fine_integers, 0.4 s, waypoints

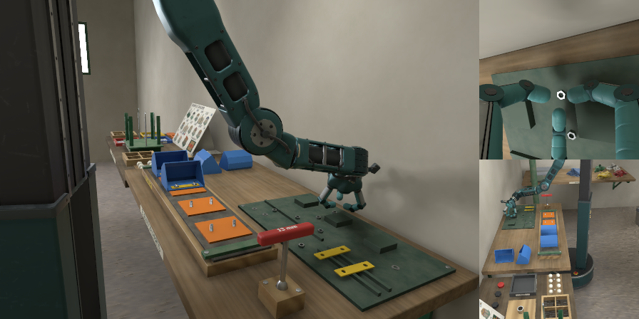R 577 214 890, 19 41 -89, -39 -80 -45, 25, tips 0 -21 137, 18 10 136, -18 11 137. Base. Camera 107 -558 1242, 20 95 -26, 98 -19 4
57673,21371,88992,-26160,5966,-1355,2483,0,-2073,13662,1760,1016,13621,-1826,1054,13673,0,0,0

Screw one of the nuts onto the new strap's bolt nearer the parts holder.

57251,22764,87086,-26266,5541,-1322,2521,0,-2066,13662,1782,998,13615,-1834,1082,13665,3,-1,1
